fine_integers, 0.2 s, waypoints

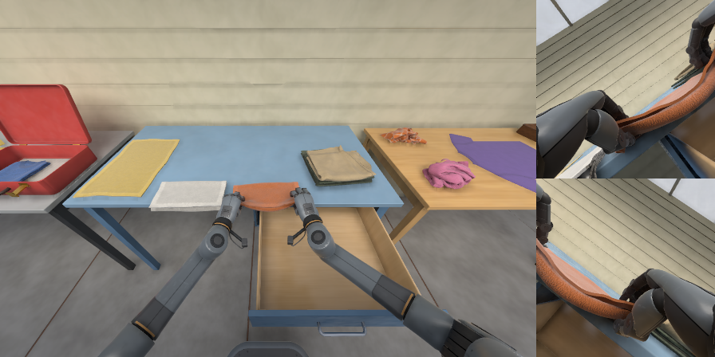R 611 -110 849, 74 13 -66, 65 12 75, 28, tips 17 22 124, 25 68 125, 6 66 125, -14 67 121. L 607 112 844, 75 -15 -65, -64 11 -76, 6, tips 16 -33 125, 24 -55 126, 6 -56 127, -13 -49 122. Base. Head 0 43. Camera 133 0 1418, 73 0 -68, 0 -100 0
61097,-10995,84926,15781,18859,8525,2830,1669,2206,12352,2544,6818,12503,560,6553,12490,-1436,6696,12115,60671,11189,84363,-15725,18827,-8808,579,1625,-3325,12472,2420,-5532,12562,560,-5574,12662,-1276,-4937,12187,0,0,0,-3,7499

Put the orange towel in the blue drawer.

60908,-11096,84712,15782,18857,8533,1956,1669,2606,12352,2444,6218,12503,560,5953,12490,-1436,6196,12115,60673,11192,84346,-15724,18833,-8802,0,2018,-6721,11054,2222,-3596,11709,560,-4182,11971,-1274,-4857,12128,9,-1,3,-6,7501
